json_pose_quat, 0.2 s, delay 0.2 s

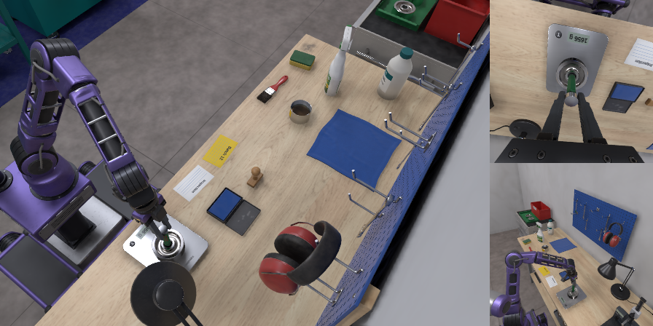R 61 -464 152, 2 -21 -98, 100 8 0, 25. Camera -181 -866 1174, 46 28 -84, 57 -82 3
{"arm": {"position": [0.061, -0.464, 0.152], "rotation": [0.076, 0.673, 0.732, -0.071], "gripper": 0.025}}

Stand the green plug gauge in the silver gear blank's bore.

{"arm": {"gripper": 0.050}}
